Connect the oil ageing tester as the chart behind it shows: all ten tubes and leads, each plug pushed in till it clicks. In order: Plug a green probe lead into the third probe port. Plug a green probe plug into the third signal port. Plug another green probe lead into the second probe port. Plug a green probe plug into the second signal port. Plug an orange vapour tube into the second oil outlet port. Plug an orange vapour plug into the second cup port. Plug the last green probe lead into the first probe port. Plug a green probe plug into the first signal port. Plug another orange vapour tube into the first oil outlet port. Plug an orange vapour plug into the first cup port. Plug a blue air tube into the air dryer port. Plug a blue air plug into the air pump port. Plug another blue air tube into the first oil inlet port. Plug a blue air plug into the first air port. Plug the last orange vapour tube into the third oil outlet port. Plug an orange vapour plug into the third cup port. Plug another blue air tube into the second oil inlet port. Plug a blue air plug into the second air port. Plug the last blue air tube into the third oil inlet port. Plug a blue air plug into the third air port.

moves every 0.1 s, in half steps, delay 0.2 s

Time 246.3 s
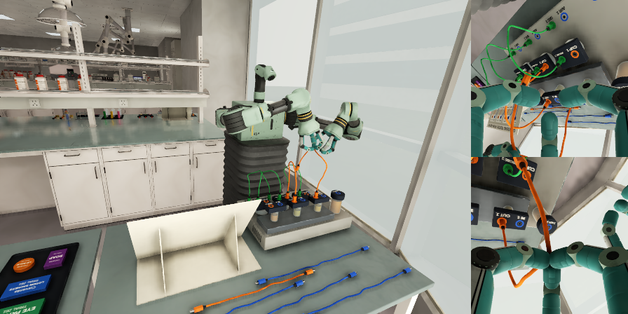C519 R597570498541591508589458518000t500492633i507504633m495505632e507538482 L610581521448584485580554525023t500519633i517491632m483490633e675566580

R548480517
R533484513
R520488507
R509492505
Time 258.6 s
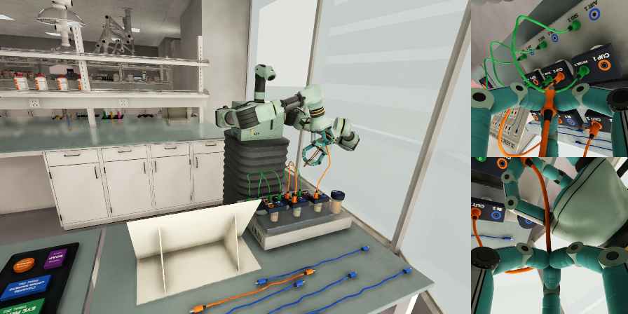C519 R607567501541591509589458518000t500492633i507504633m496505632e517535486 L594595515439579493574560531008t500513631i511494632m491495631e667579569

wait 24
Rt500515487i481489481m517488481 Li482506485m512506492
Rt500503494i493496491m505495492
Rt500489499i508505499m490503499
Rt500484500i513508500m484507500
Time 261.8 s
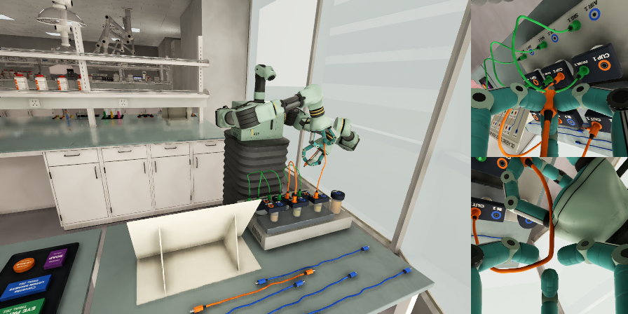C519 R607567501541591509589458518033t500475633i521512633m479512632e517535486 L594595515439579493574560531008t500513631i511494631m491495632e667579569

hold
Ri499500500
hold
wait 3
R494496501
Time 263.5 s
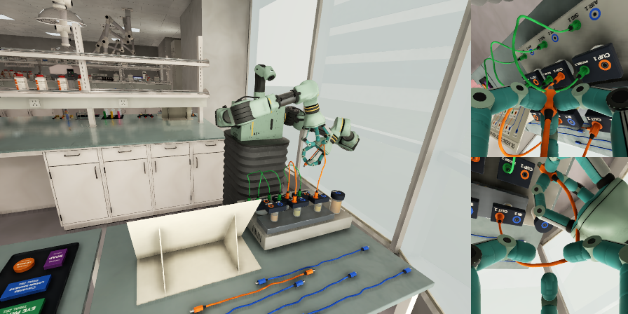C519 R596565498530595507593470521032t500476633i520512633m479512633e513527486 L594595515439579493574560531008t500513632i511494632m491495632e668579569

R470500497492496530500
R478498499495498519500
hold
hold
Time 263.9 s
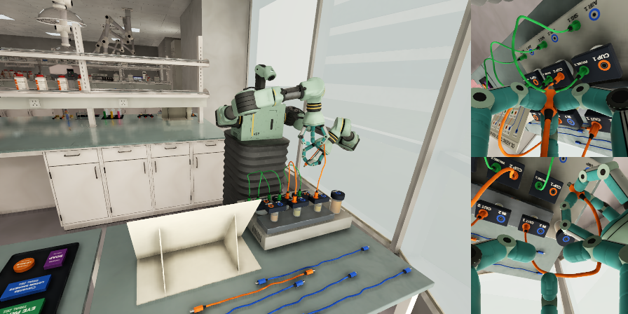C519 R590566497509600502596491525032t500476633i520512633m479512633e516520490 L594595515439579493574560531008t500513632i511494632m491495632e668579569

Lm515509488
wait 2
R486496499500498500500t500501500m501500500
R469494494 L497498500
R440492486500496500500 L500502500499500494500
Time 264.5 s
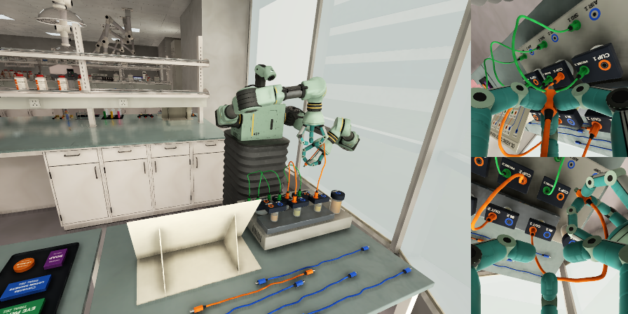C519 R590566497507600501597493525032t500476633i520512633m479512633e516519490 L594595515439579493574560531008t500513632i511494632m491495632e667579569

R413488481501494498500 L501506498499500489500
R394486477501492498500 L508516496498502476500
R383484475501490498500 L514526495498502466500
R383486475501490498500 L520534493497502458500
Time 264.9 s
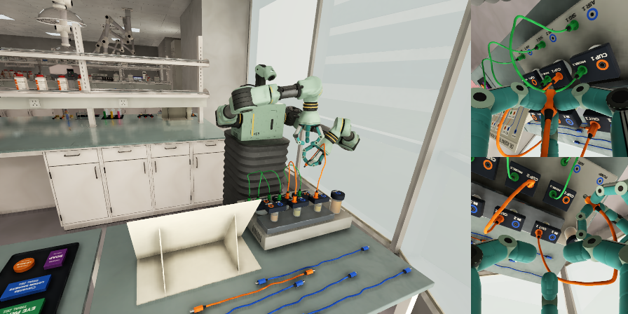C519 R581565495507600502596493527031t500477633i520512633m480512633e505519487 L595596515442581493576557530008t500513632i511494632m491495632e667577568

R389486477501492498500 L525536491497500452500
R411488482500494500500 L526538492495500451500
R434490487500496500500 L527540491495500451500
R462494494 L529548492497502455500
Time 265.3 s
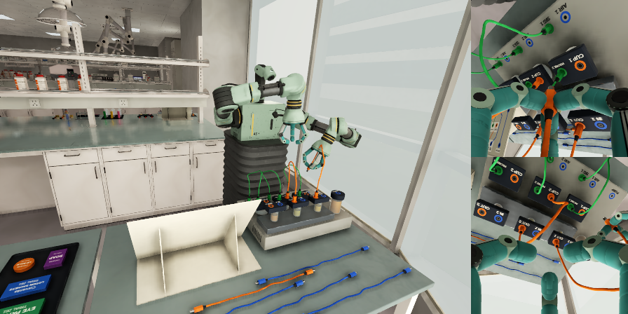C519 R561562490509600503594491532031t500477633i520512633m480512633e488519486 L599603513465593492589536529008t500513632i511494632m491495632e667571564

L527558491496502462500
L514568488498502473500
L498572483
L473564479
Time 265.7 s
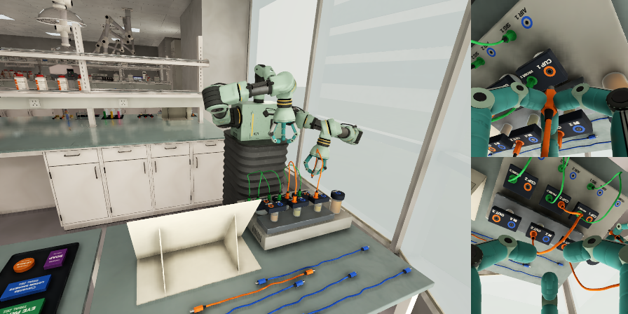C519 R556562489509600503594491533031t500477633i520512633m480512633e483519486 L604610511484598491594518528008t500513632i511495632m491495632e665568561

L456548479
L451532482
L460520487
L475510493
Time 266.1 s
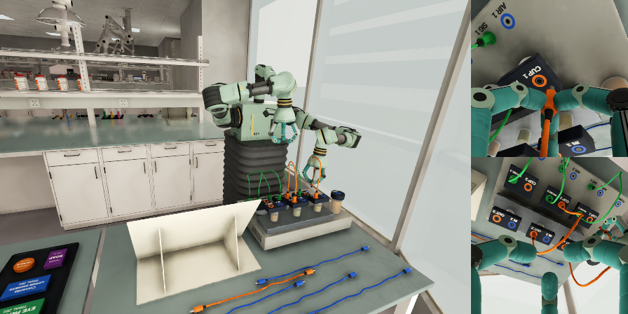C519 R557562489508600503594491533031t500477633i520512633m480512633e483519486 L600621508488599490595514527008t500513632i511495632m491495632e661573556

hold
hold
hold
hold
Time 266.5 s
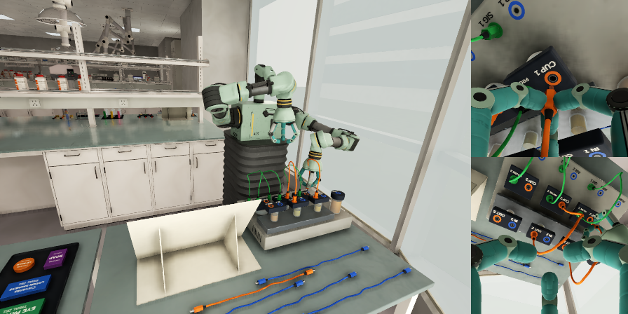C519 R556562489508600503594491533031t500477633i520512633m480512633e483519486 L596623506489599490595514527008t500513632i511495632m491495632e658575554

R499498502
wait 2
Lt500489492i483507487m515509489
R500498503 L500498503
hold
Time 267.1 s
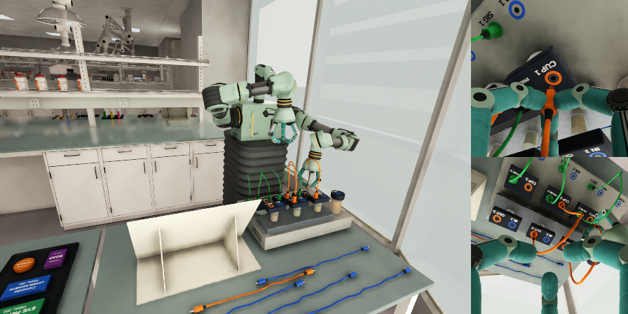C519 R557562489508600503594491533031t500477633i520512633m480512633e483519486 L596623506488599490595514527008t500513632i511494632m491495632e658575554

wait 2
L499504502504500498500
L499510502508500496500
L498514499
L498516499
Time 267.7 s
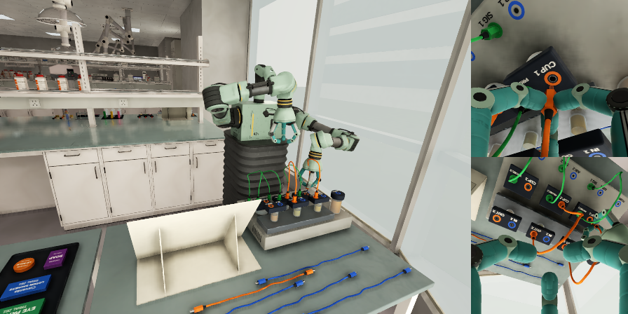C519 R557562489508600503594491533031t500477633i520512633m480512633e483519486 L597623506489599491595513527008t500513632i511494632m491495632e658575553

L499514502
L500514503
L500512503
L500512503
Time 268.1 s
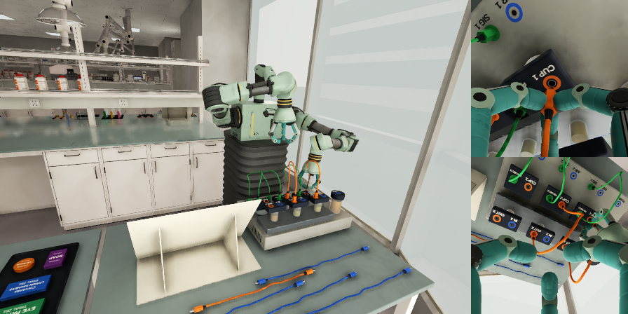C519 R557562489508600503594491533031t500477633i520512633m480512633e483519486 L596626506490599494595511528008t500513632i511494632m491495632e657576553

L499510502
L499510502
Lt500487490i481508485m517510486
Lt500486489i479509483m519511484
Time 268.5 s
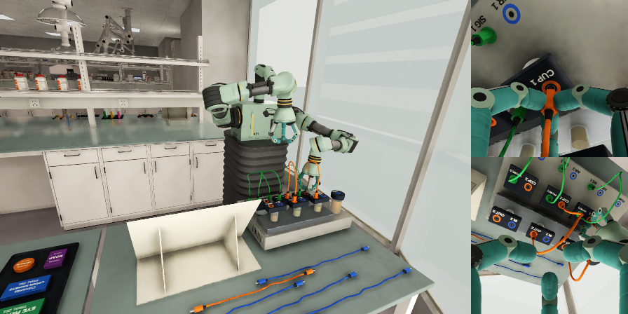C519 R557562489508600503594491533031t500477633i520512633m480512633e483519486 L597628506490599494595511528008t500513632i511494632m491495632e657577553

Lt500484488i478510481m520512482
Li478510480
hold
hold
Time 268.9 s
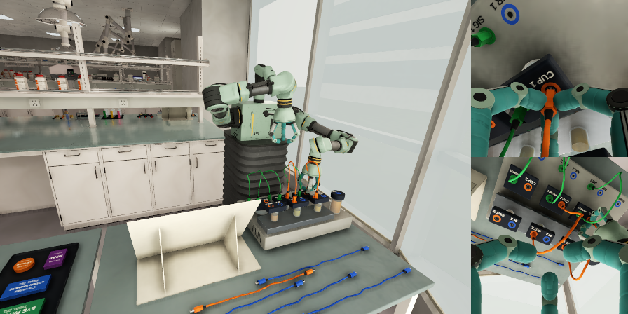C519 R557562489508600503594491533031t500477633i520512633m480512633e483519486 L597629506490599494595511528008t500513632i511494632m491495632e657577553

L499508502
L499516502
L499524502
L499528502
hold
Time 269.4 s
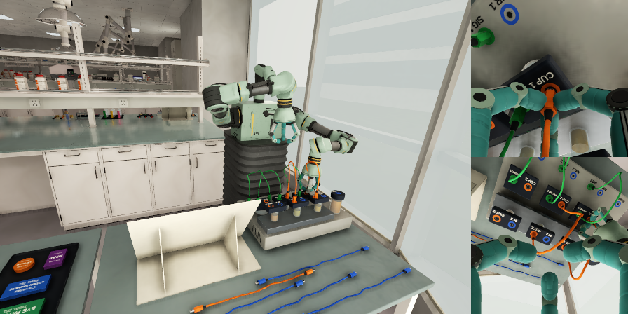C519 R557562489508600503594491533031t500477633i520512633m480512633e483519486 L597630506490599493595511528008t500513632i511494632m491495632e657578554

hold
L497510500t500485489i479512482m521512481
L497504500
hold
L499504502
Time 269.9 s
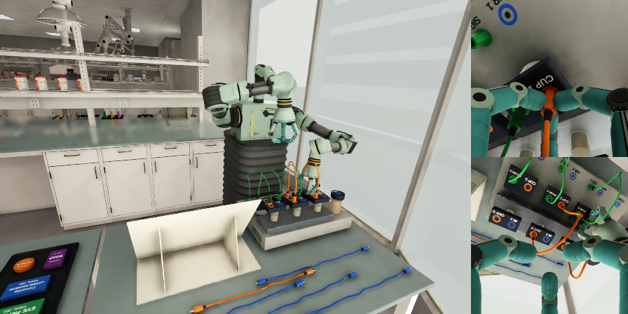C519 R557562489508600503594491533031t500477633i520512633m480512633e484519486 L597631506490599493595511528008t500513631i511494632m491495631e657578554

hold
hold
L499500502t500492495i488506492m512507492
L499498502t500500499i499500500m501500500
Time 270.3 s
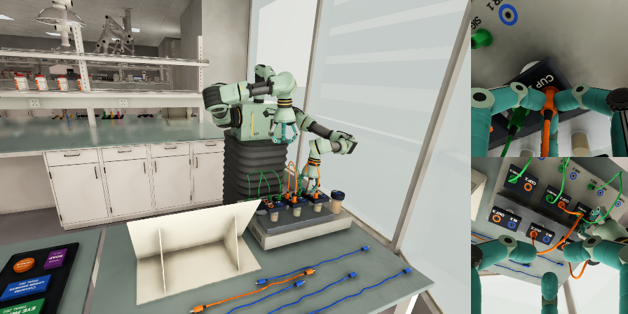C519 R557562489508600503594491533031t500477633i520512633m480512633e483519486 L597631506490599494595511528008t500513632i511494632m491495632e657578554

Lt500502500i501499500m499499500
L499498502t500503500i502498500m498499500
L499492502t500504500i503498500m497498500
L499484502500498500500t500505500i504497500m493496500
L503472502500496500500t500503500
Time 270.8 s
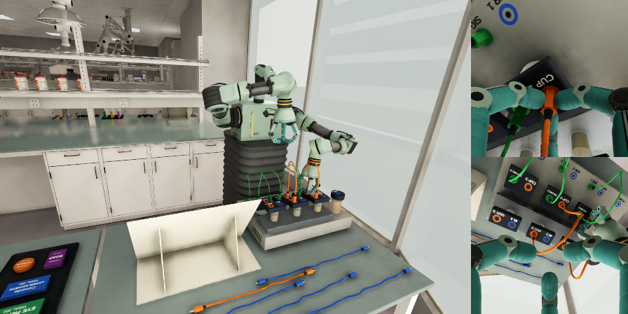C519 R557562489508600503594491533031t500477633i520512633m480512633e483519486 L597631506490599494595511528013t500516632i514493632m490494632e657578554

L509460505500494500500
L525452510500484500500t500500501m498499501
L539448515500476500500
L548446517500466500500
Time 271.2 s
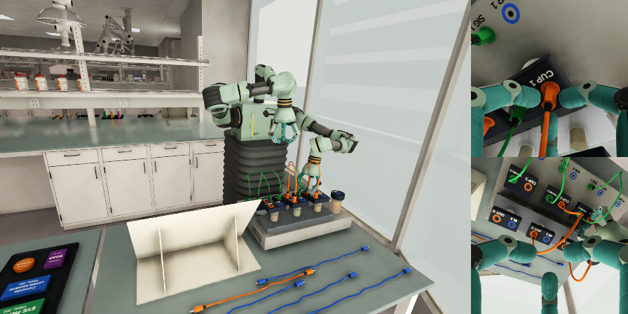C519 R557562489508600503594491533031t500477633i520512633m480512633e483519486 L597627506490599493595511530023t500519632i517491632m483490632e658575554

L547440518500460500500
L535430514500460500500
L521418509502464501500
L508402503503476500500
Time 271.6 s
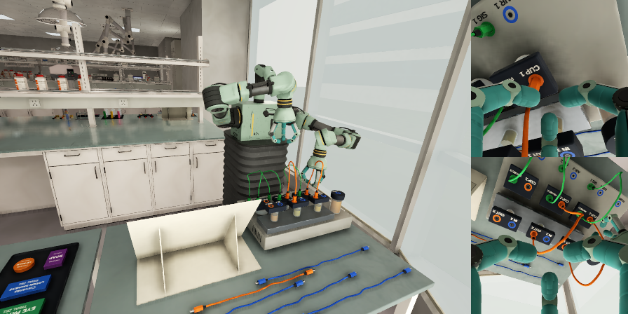C519 R557562489508600503594491533031t500477633i520512633m480512633e483519486 L605618509491599492588512547023t500519633i517491632m483490633e663571558

L502386501501484498500
L497378500
L498380503
L498400503
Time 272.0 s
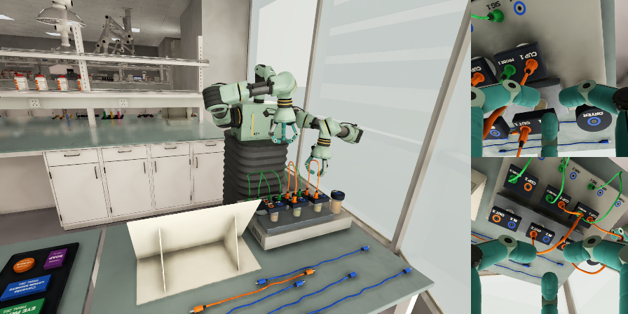C519 R557562489508600503594491533031t500477633i520512633m480512633e483519486 L607600509493599491580511559023t500519633i517491632m483490633e664560556

L498426503
L498456503
hold
hold
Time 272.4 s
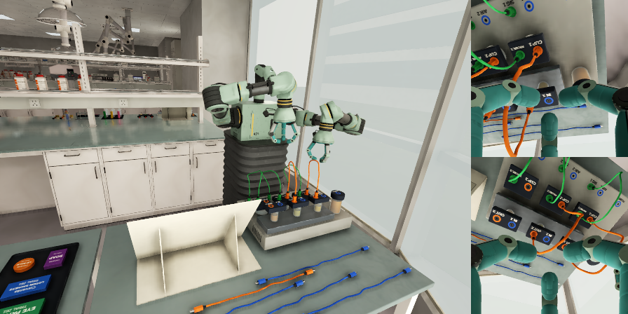C519 R557562489508600503594491533031t500477633i520512633m480512633e483519486 L607587509493599491580511559023t500519633i517491632m483490633e663551555

hold
hold
L499486502499502502500
L499470504500504503500
L502446514498510506500
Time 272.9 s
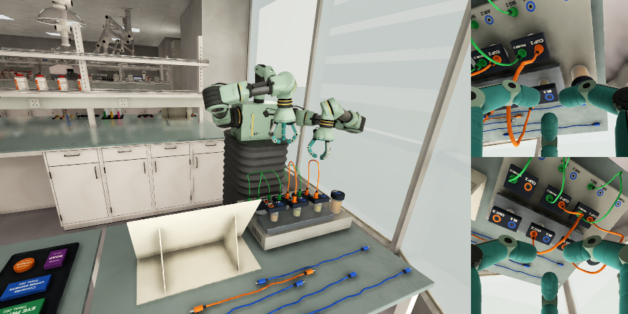C519 R557562489508600503594491533031t500477633i520512633m480512633e483519486 L607586509493599491580511559023t500519633i517491632m483490633e663550555

L504428528498516509500
L508420549496522512500
L510420569496528515500
L515424582495530516500
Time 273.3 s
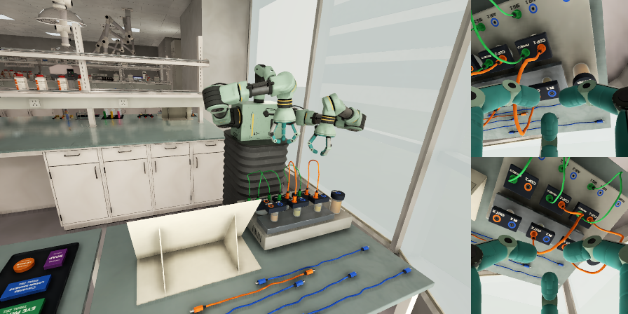C519 R557562489508600503594491533031t500477633i520512633m480512633e483519486 L607578511489599491583514554023t500519633i517491632m483490633e665545558

L514430584495528516500
L512444570496524512500
L507460550498518509500
L502476530
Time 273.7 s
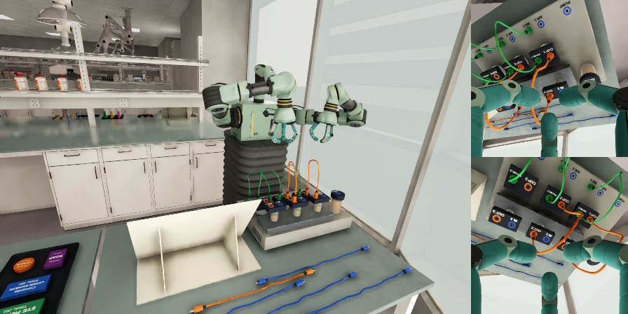C519 R557562489508600503594491533031t500477633i520512633m480512633e483519486 L609565525478597490589524539023t500519633i517491632m483490633e670542567

L499488514500504503500
hold
hold
hold
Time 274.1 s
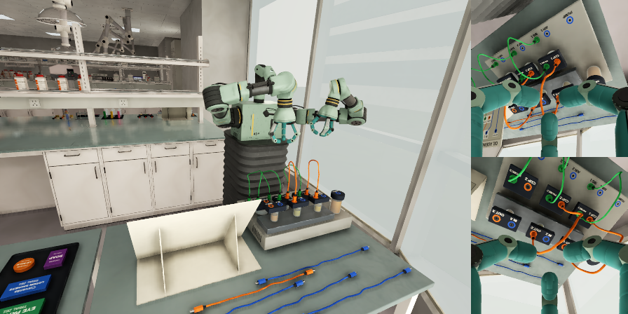C519 R557562489508600503594491533031t500477633i520512633m480512633e483519486 L610562528476597491590526535023t500519633i517491632m483490633e672542570

hold
R484498508501498498500t500495500i503502500m496502500 Lt500504500i503498500m497498500
R466498512502498494500i504502500 L497496500t500509500i507495500m493496500
R433498522504498488500
R404498532506498482500
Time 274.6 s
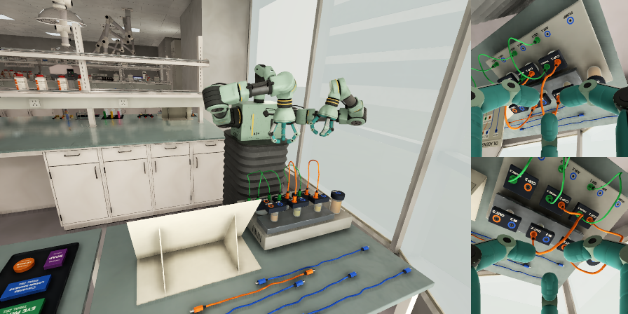C519 R555562490509599503593490534038t500473633i523514633m477513633e481519486 L610562528476597491590526535034t500525633i521488632m479488633e672542570

R384498539507496480500
R379500543509496479500
R398500535508496483500
R426500527507498488500
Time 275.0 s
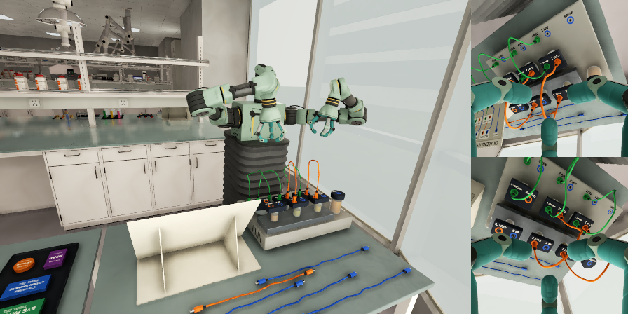C519 R537562495520598507591478535040t500472633i524514633m476514633e462525488 L610562528476597491590526535040t500528633i524486632m476486633e671542570

R459500517 L500498503
hold
hold
hold
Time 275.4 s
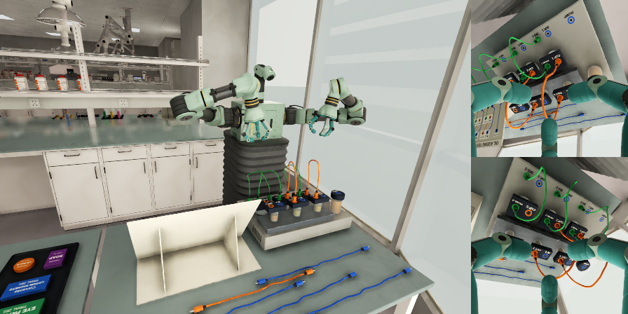C519 R530562498524597510590474535040t500472633i524514633m476514633e450529491 L609562528476597491590526535040t500528633i524486632m476486633e671542570

hold
hold
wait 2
B498505499
B495515497
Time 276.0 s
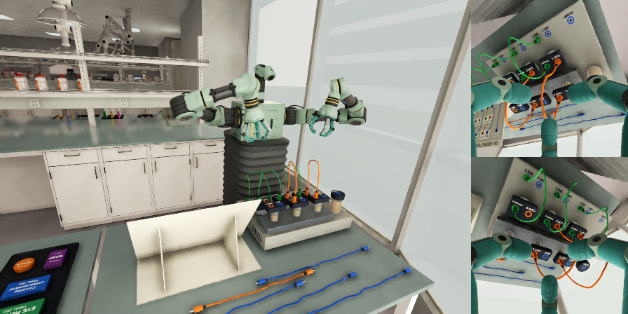C519 R530562498524597510590474535040t500472633i524514633m476514633e450529492 L610562528476597491590526535040t500528633i524486632m476486633e671542570

R502496504 B491527494
B487537492
B484546491
B481555489
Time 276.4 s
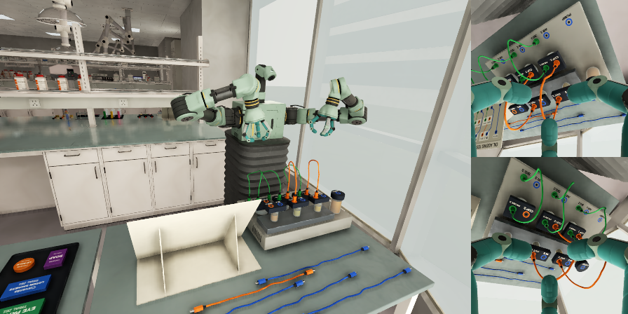C519 R533563501525596510590473534040t500472633i524514633m476514633e457529499 L613562531476597492591525534040t500528633i524486632m476486633e679542575

B479561488
B477565487
B477567486
B477569486
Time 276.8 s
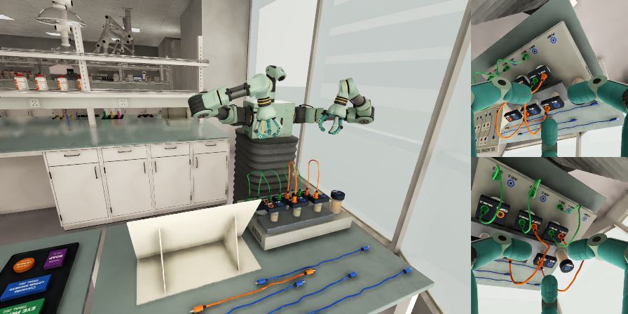C519 R550562518524597509591474531040t500472633i524514633m476514633e472529518 L630562545475597492591526531040t500528633i524486632m476486633e697542586

B478567486
B478564487
B480558488
B482551490
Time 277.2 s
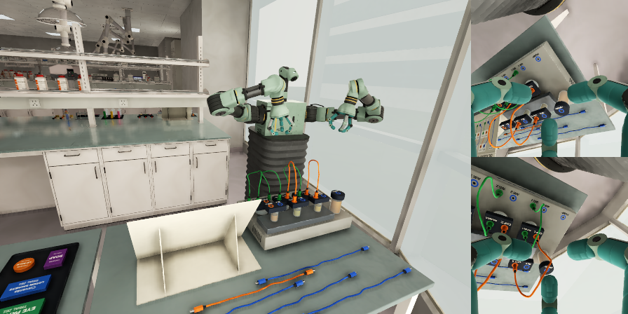C519 R571562538525597508593474527040t500472633i524514633m476514633e491529538 L653562562475597493593526527040t500528633i524486632m476486633e717542597

B486542492
B489532493
B493521495
hold
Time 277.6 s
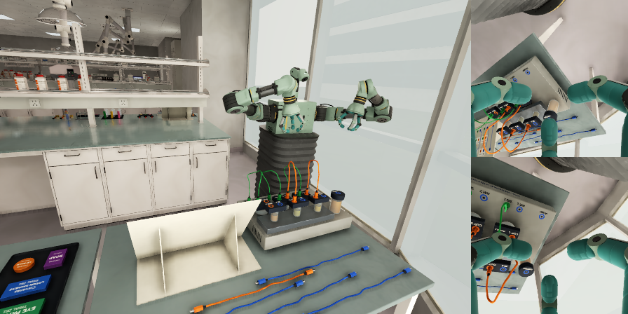C519 R584562549525597507593474525040t500472633i524514633m476514633e503530552 L667562571475596493593526525040t500528633i524486632m476486633e732542604

hold
hold
hold
hold
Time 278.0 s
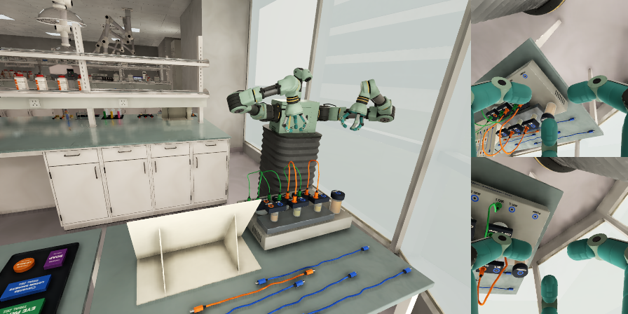C519 R585562550525597507593474524040t500472633i524514633m476514633e505530553 L667562571475597494593526524040t500528633i524486632m476486633e733542605

hold
hold
hold
hold
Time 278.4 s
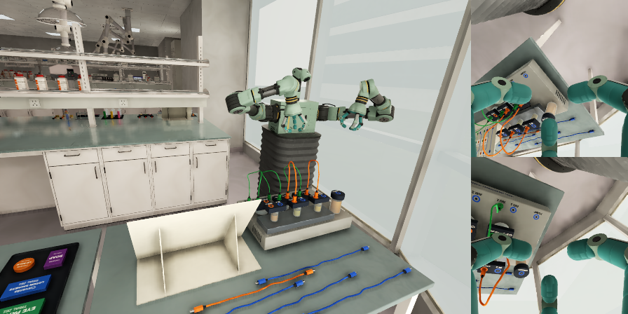C519 R585562550525597507593474525040t500472633i524514633m476514633e505529553 L667562572475597494593526524040t500528633i524486632m476486633e734542606

hold
B500501499
B500503494
B500507487
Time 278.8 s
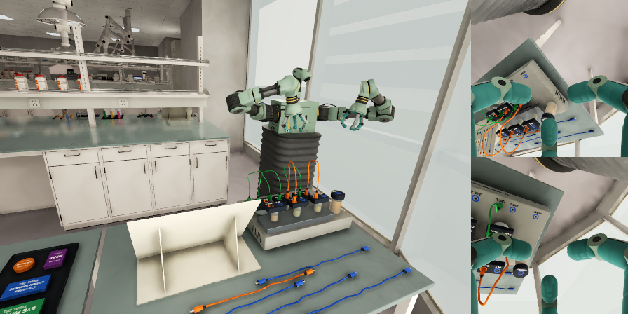C519 R585562550525597507593474525040t500472633i524514633m476514633e505529553 L667562571475597494593526524040t500528633i524486632m476486633e734542605

B501512479
B501516471
B502520463
B502524456
